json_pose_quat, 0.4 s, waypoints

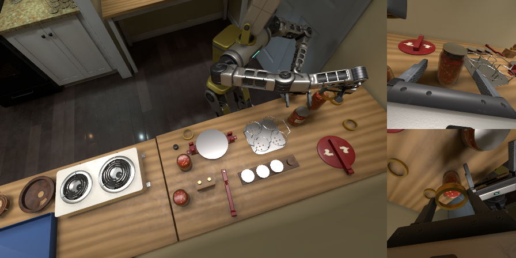R 518 123 186, -13 26 -96, -89 -46 -1, 73. L 433 39 93, 63 -75 -21, -77 -64 0, 110. Base. Camera 450 -752 1030, -36 27 -89, 73 68 -9
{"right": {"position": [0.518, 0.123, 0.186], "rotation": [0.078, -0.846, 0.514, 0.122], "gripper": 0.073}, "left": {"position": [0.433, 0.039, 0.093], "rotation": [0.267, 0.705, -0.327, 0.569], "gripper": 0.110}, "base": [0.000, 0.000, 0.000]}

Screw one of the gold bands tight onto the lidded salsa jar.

{"right": {"position": [0.459, 0.081, 0.207], "rotation": [0.049, -0.933, 0.328, 0.142], "gripper": 0.060}, "left": {"rotation": [0.267, 0.706, -0.328, 0.569]}}
